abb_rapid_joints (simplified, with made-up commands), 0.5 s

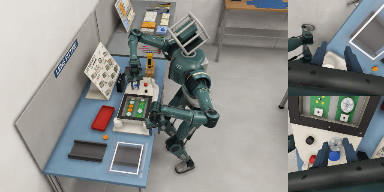R joints 112 21 -103 103 -71 81 -12, 405 -33 160, 0 0 -100, 100 1 0, 33. L joints 120 80 -109 105 98 -98 -65, 396 418 174, 1 -1 -100, 100 -1 1, 41. Torso joints 379. Base. Camera 684 1334 1364, -18 -71 -68, -97 26 -2
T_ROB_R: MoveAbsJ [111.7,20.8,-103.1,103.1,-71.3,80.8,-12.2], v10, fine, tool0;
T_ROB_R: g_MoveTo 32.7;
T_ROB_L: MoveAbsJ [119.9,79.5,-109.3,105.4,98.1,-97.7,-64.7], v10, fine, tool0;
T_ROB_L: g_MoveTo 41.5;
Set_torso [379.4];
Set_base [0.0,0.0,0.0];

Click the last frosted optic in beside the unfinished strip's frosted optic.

T_ROB_R: MoveAbsJ [106.9,-0.1,-103.1,86.3,-71.9,78.3,-10.8], v300, fine, tool0;
T_ROB_R: g_MoveTo 0.0;
T_ROB_L: MoveAbsJ [119.9,79.5,-109.3,105.3,98.2,-97.7,-64.8], v10, fine, tool0;
Set_base [0.1,0.2,0.0];
